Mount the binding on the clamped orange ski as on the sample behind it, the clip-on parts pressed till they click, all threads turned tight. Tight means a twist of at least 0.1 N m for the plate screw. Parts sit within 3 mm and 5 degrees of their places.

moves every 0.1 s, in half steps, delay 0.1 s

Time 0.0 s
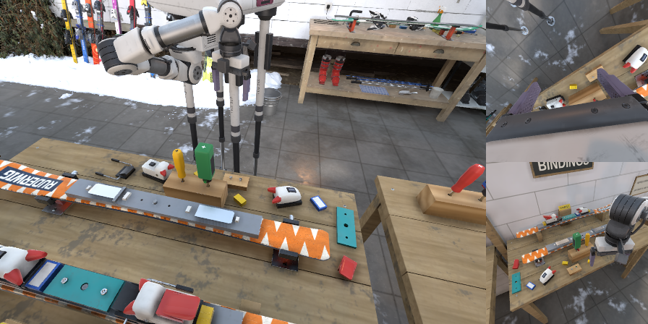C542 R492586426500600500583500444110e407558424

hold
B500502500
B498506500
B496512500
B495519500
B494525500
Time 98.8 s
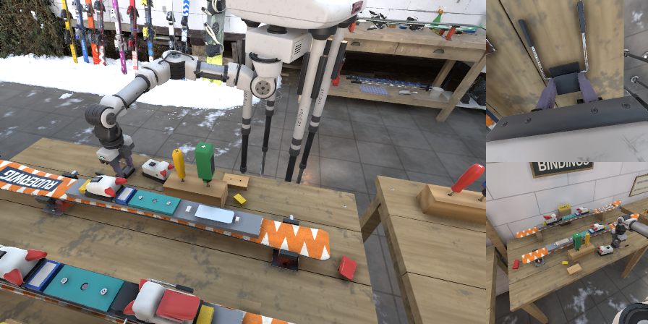C542 R399648391499600500530500595041e435580473

R500464500
R503428496500494500500
R510404492500486500500
R525390479500466500500
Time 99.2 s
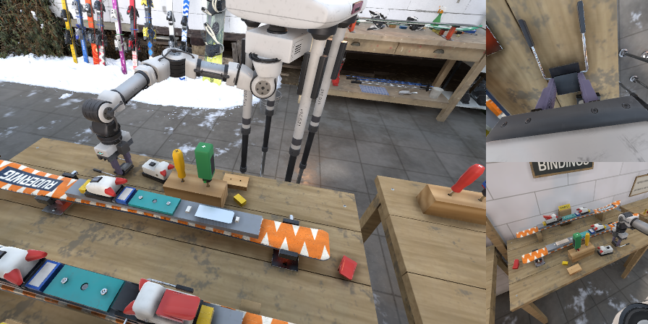C542 R399642390500600500529500596041e435577473

R539398469500448500500
R549412461500434500500
R554426458500428498500
R554434456500426498500
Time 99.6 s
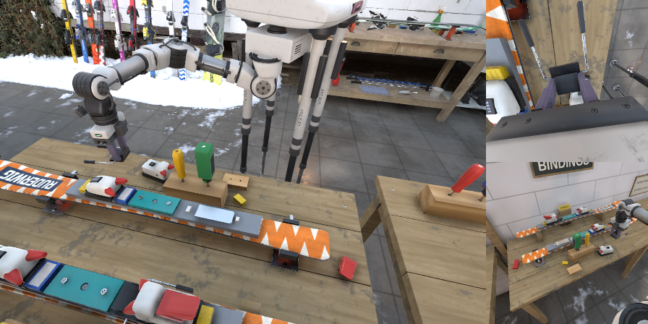C542 R406621385499600500497500600041e437567470

R554436456500426500500
R554436456500426500500
R554436456500426500500
R552440456500426500500
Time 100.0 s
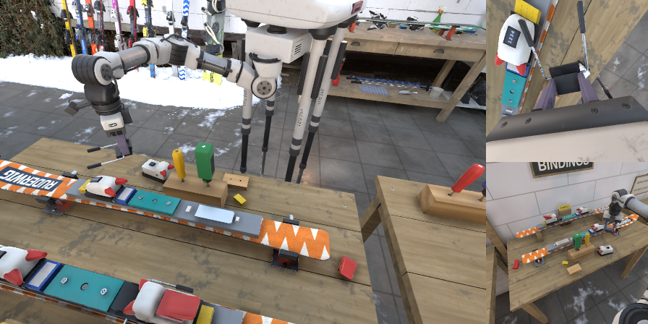C542 R417608377500600500448500585041e440563464

R552446458500426500500
R554456458500426500500
R554466456500426500500
R554478456500426500500
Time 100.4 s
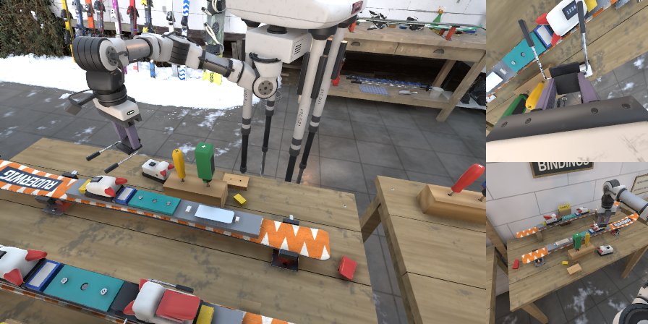C542 R426598369500600500416500554041e442560455

R554486456500426500500
R554496458500428500500
R554506458500428500500
R554516456500426500500
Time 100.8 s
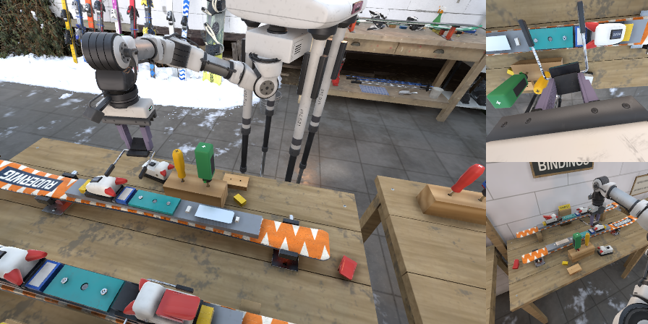C542 R438594360500600500400500499041e445560447

R554522456498426500500
R554526456498426500500
R554530458500426500500
R554530456500426500500
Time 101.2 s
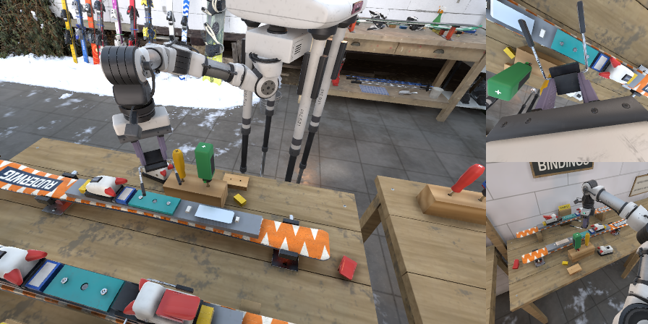C542 R448597352500600499411500455041e446564439

R554532456500426500500
R554536458500428500500
R551544460500430500500
R539556467500444500500
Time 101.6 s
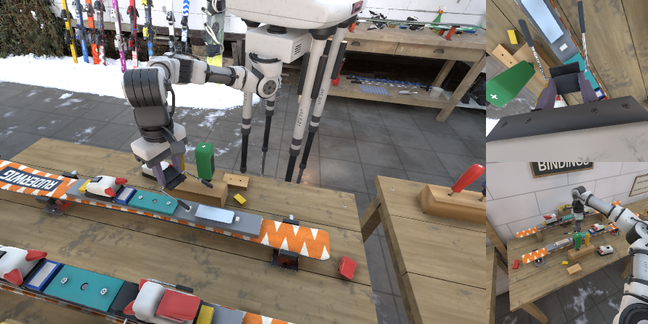C542 R461604343500600500450500413041e449568430

R529564477500458498500
R515560489500478500500
R507546495498490500500
R500526498
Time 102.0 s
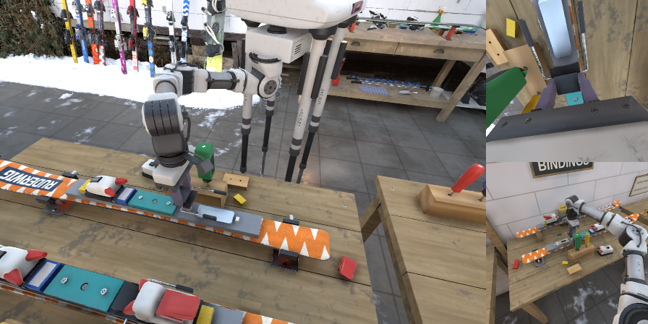C542 R467616338501600500479500402041e450575425

R500512500
R500504500
hold
hold
